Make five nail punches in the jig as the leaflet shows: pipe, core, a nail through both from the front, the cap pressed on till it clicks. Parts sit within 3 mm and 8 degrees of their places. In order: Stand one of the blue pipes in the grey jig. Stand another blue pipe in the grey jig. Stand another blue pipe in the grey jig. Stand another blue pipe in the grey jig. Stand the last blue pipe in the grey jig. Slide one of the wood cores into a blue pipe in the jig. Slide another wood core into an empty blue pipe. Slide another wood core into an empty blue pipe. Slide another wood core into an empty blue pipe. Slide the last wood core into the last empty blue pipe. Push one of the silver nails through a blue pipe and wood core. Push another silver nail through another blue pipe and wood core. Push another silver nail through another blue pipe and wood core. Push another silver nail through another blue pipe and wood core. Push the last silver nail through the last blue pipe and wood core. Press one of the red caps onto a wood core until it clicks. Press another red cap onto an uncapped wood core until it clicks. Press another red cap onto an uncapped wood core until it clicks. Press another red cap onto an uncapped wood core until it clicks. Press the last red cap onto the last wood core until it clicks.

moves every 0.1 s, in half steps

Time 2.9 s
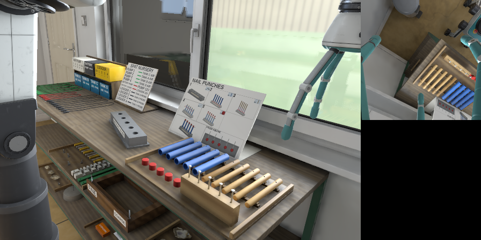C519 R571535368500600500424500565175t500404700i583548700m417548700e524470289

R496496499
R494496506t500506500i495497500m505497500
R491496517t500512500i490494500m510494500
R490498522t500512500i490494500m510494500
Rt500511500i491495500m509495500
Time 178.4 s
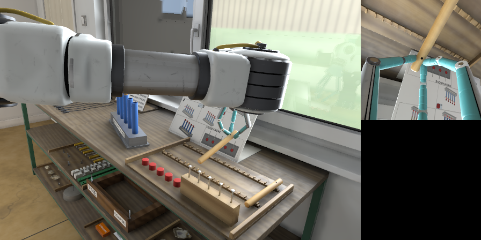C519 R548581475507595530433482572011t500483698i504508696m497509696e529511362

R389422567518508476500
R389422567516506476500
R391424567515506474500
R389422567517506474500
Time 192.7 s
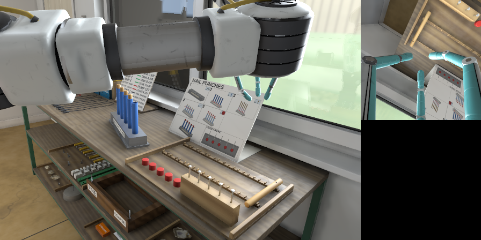C519 R559538438516599500432511573040t500474699i523513699m477514699e530494353

R513524393511502534500
R507522406511502530500
R502518418510500526500
R497516430509500522500
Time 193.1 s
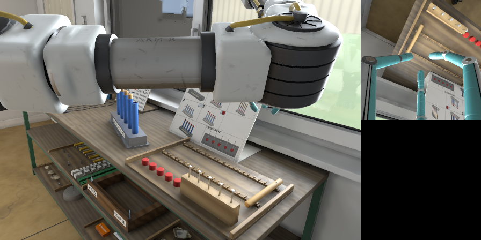C519 R559542423500600507432495573040t500474699i523513699m477514699e531500337

R495514443508500520500
R494510454507500517500
R495506464506500513500
R495504476504500507500
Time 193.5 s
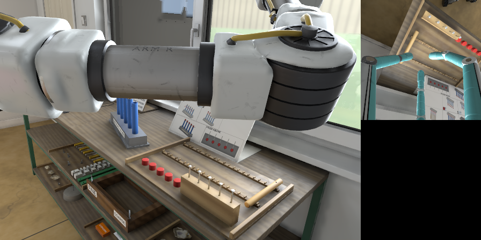C519 R558545416491599511433486573040t500474699i523513699m477514699e531504329

R496502487
hold
hold
hold
R508516506t500501500i498499500m502499500
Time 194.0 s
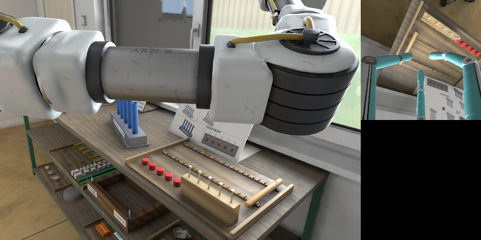C519 R558545416490599511433485573040t500474699i523513699m477513699e530504327

R518540518t500506499i492496498m508495498
R532568530t500501500i499500500m501499500
R541590540t500505499i494496499m506496499
R550602547t500498501i503502502m497502502
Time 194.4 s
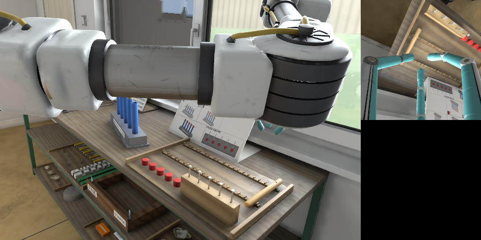C519 R564556421489599511433485573029t500479698i518510698m482510698e531504331

R553612549i502501501
R556614552t500497501
R555616550502502499500e502492581
R555614550e499494592
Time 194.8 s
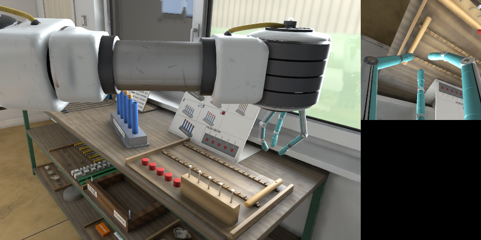C519 R572573429488599511433484573036t500476699i521512700m479512700e531503341

R555614550e493500607
R553608549e488514619
R549600546e482526625
R540580536e479532615
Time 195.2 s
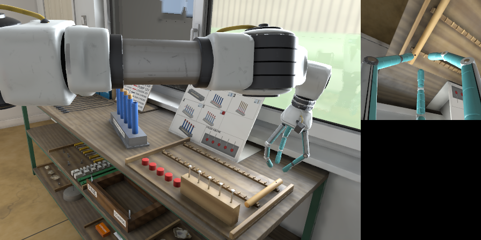C519 R582594438488599511434484573036t500476699i521512700m479512700e530504358

R529560527e476530599
R515536514
R504516507
hold
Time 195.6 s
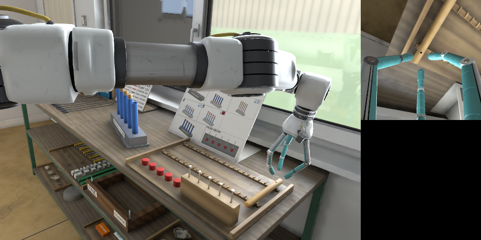C519 R586601441489599512434484573036t500476699i521512700m479512700e527507369

hold
hold
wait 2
R494494495
R493492496
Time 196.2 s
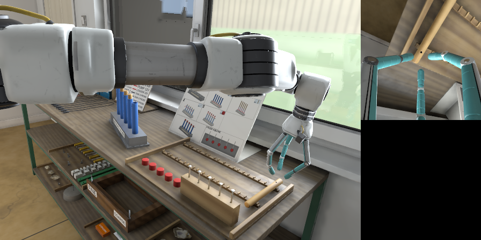C519 R586601441489599512434484573036t500476699i521512700m479512700e527507369

hold
hold
hold
hold
R493520498
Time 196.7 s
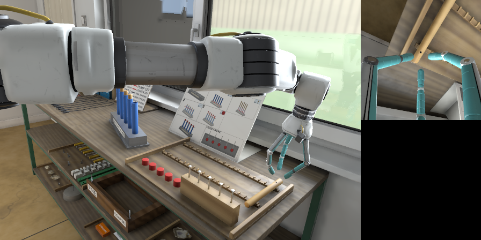C519 R585600441489599512434484573036t500476699i521512700m479512700e528506369

R492542500500498500500
R490556503
R489552505
R490534501
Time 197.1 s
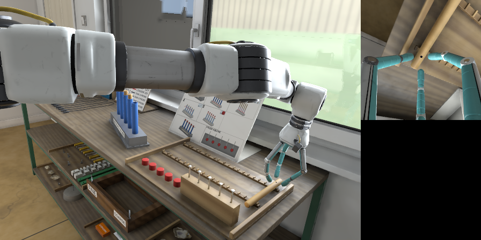C519 R585609442489599511433484573036t500476699i521512700m479512700e526510373

hold
hold
hold
hold
Rt500503500i498499500m503498500
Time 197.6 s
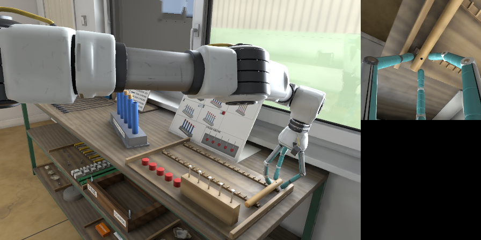C519 R585611442489599511433484573036t500476699i521512700m479512700e526512373

Rt500508500i493496500m508495500
Rt500502499i496498499m504498499
Rt500511496i485491494m515491494
Rt500522492i473484488m527484487
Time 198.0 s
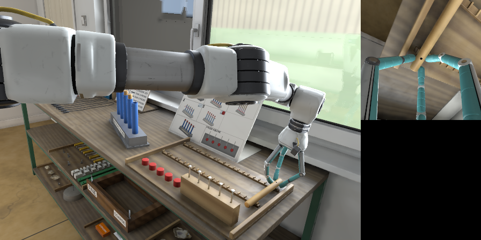C519 R584611442489599512433484573018t500481698i510508697m490508697e526512373

Rt500529489i467480483m534479482
R495492497i475481486m525481486
R493470498499500498500t500529489i476481486m525480486
R490442501501500498500
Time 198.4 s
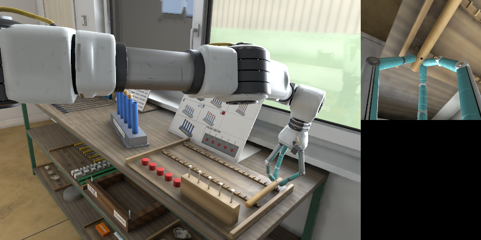C519 R584609442489599511433484573011t500483698i504508695m497508695e526511373

R472414511504500493500
R450398522507502489500e521456425
R422400540512504484500e520458416
R401408553515504481500
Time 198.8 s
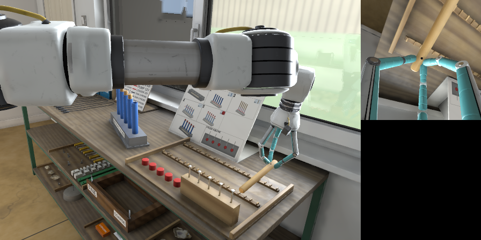C519 R577594447496599516433486573011t500483698i504508696m497508696e530504361

R387418562518504478500
R382424565520504477500
R383428567520504477500
R381430570520504477500
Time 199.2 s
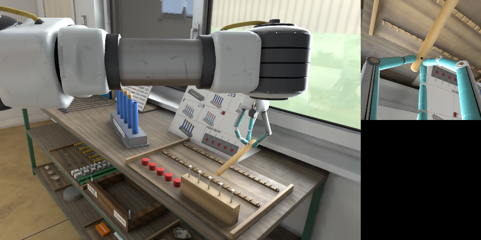C519 R560582459510596526433487573011t500483698i504508696m497508696e531502350

R381430570520504477500
R381430570520504475500e500490519
R383432569520504475500e495486533
R383432569520504475500e493484546
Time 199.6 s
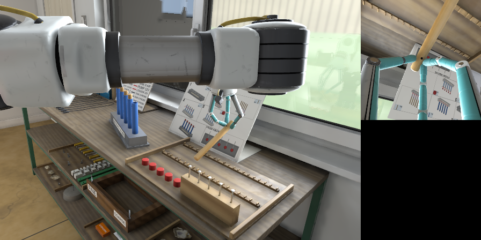C519 R544572470523591534433489573011t500483698i504508696m497508696e531501353

R383432569520504477500e490482555
R383432569520506477500e487480567
R383432569520506475500e482478579
R383432569520504475500e474474587
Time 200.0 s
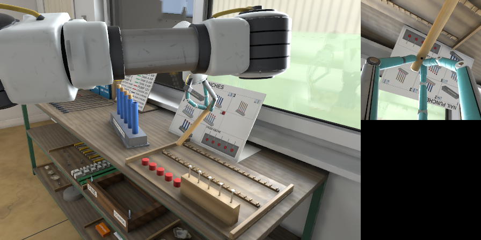C519 R525560483537582544434490575011t500483698i504508696m497508696e529497363

R383432569520504475500
R383432569520504475500
R383434569520504475500
R383434569520504475500
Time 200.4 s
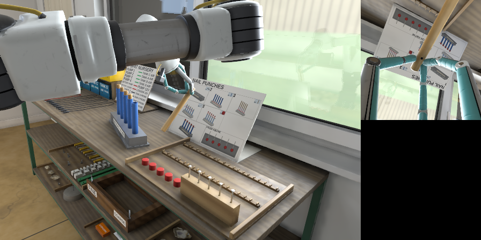C519 R507548496549571551434492575011t500483698i504508696m497508696e522493380

R383434569520504475500e435472610
R385434569520506475500e422472614
R385434569521506473500e413472612
R383434569521506473500e406474608
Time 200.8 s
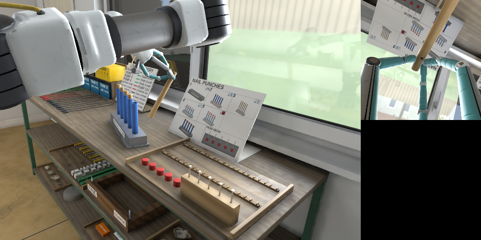C519 R489537508560557556436493576011t500483698i504508696m497508696e510488399

R384434571521504473500
R386436571520504475500
R389442567520504475500
R396452563518504478500e392490577
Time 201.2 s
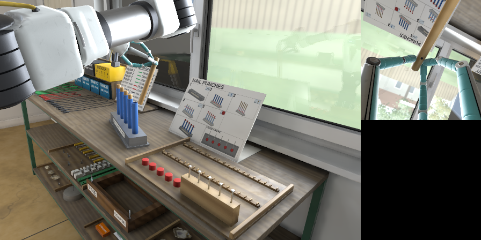C519 R472526520569541560437494577011t500483698i504508696m497508696e493485416

R415472549515502481500
R440490535510502486500
R465500517
R485502507503500497500
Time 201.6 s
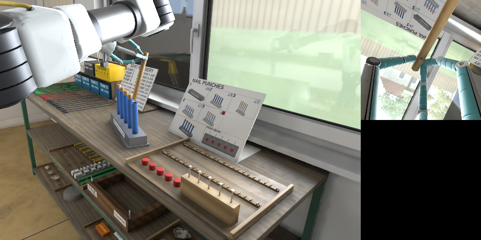C519 R462524526572533561437494578011t500483698i504508696m497508696e480485424

hold
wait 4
R498498499
hold
hold
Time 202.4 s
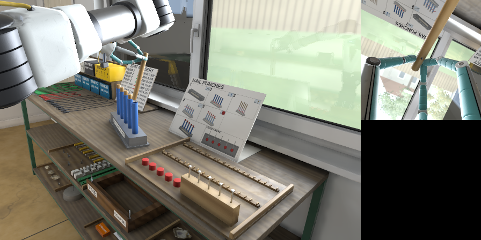C519 R462525526572532561437494577011t500483698i504508696m497508696e480485425

R498502501502504499500
R496504501502508499500
R495506504504510499500
R495508504504510501500
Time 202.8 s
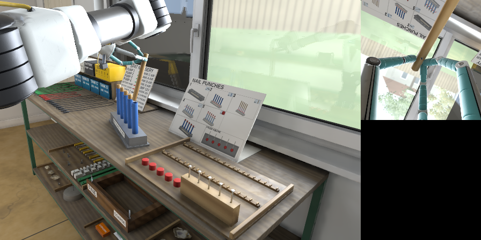C519 R462526527575531559440493580011t500483698i504508696m497508696e478486426

R496510501502508501500
R496510499
R498510499
R498508499
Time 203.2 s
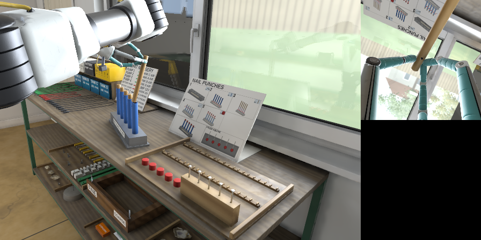C519 R462528527576532557443492581011t500483698i504508696m497508696e476488427

R502506499
R502504501
R502502499503500495500
R494502495503500491500
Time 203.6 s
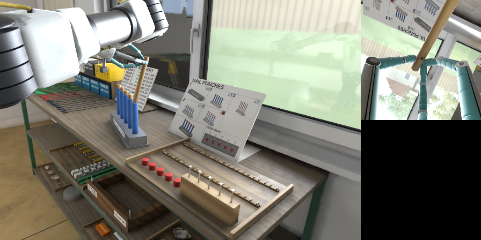C519 R463529527576530557442492581011t500483698i504508696m497508696e476489427

R478502488509500483500
R460504479511500476500
R446510475516500470500
R446514473515500468500e451524523
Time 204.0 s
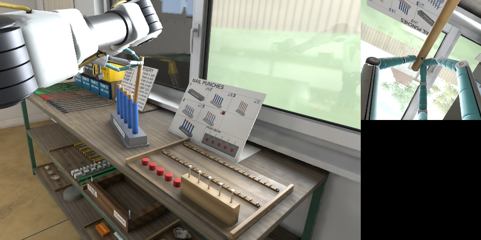C519 R458529524579516559441495581011t500483698i504508696m497508696e472491430

R458512479512500478500e460516519
hold
hold
hold
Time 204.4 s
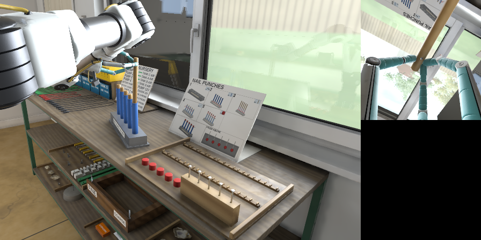C519 R454530523580508559441496581011t500483698i504508696m497508696e467493432

hold
hold
R492514494501500496500
R487536491504500493500
R485564492
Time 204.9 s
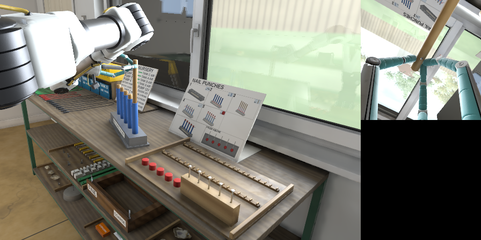C519 R453533522581506559441496581011t500483698i504508696m497508696e466494432

R490584495
R496600499e478564511
R501610502e481566506
R502606506e477568507
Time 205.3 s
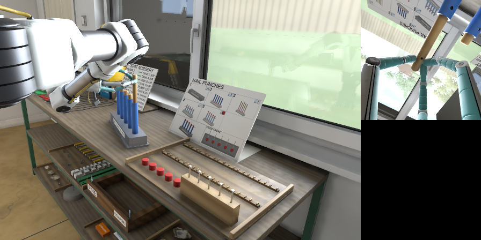C519 R453550522581504559441496581011t500483698i504508696m497508696e462504434

R506596506e482562503
R506578506
R506558505
R502534501
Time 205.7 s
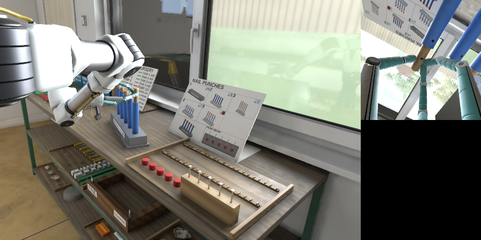C519 R454563523581504559441496581011t500483698i504508696m497508696e460513434

hold
hold
hold
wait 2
Rt500515496i487490494m512489494
